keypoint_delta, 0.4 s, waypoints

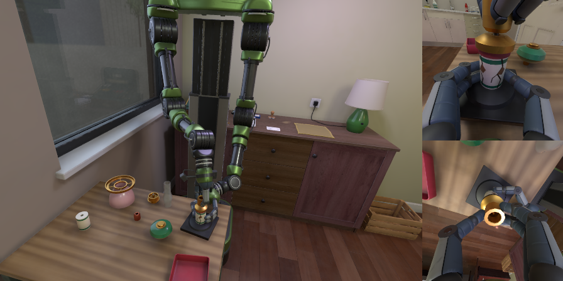R -4 532 628, -3 100 6, -28 -7 96, 21, tips 0 -19 144, 12 20 146, -12 19 146. L -4 619 634, -32 16 -94, -95 1 32, 33, tips 0 24 144, 12 -26 146, -12 -25 146. Base. Camera 1420, 2 41 91, 100 -6 0

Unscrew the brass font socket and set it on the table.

R496497498499499515512500493t500499500i500501500m500501500 L501506502514505495486505505t500478492i500520494m500519494 B500500500
